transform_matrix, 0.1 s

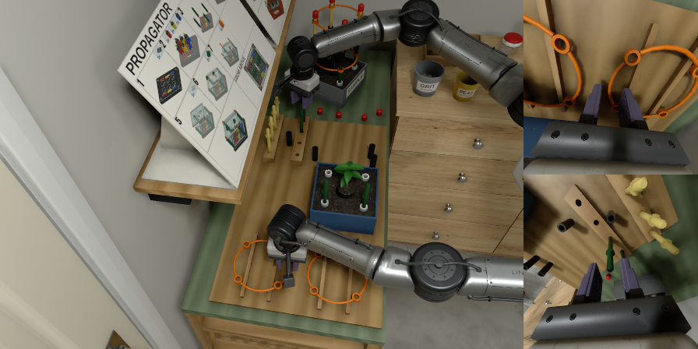R 594 -492 170, 0 1 -100, 71 -71 0, 32. L 689 -1 62, 0 0 -100, 97 -26 0, 30. Base. Camera 726 545 1093, 1 -63 -77, -100 7 -7
right matrix: 0.707 0.707 0.002 0.594 0.707 -0.707 0.007 -0.492 0.006 -0.004 -1.000 0.170; gripper: 0.032
left matrix: 0.258 0.966 0.000 0.689 0.966 -0.258 0.002 -0.001 0.002 -0.001 -1.000 0.062; gripper: 0.030
base: 0.000 0.000 0.000

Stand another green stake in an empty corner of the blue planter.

right matrix: 0.706 0.708 0.005 0.594 0.708 -0.706 0.003 -0.491 0.006 0.001 -1.000 0.142
left matrix: 0.258 0.966 -0.001 0.688 0.966 -0.258 0.002 -0.001 0.002 -0.002 -1.000 0.061
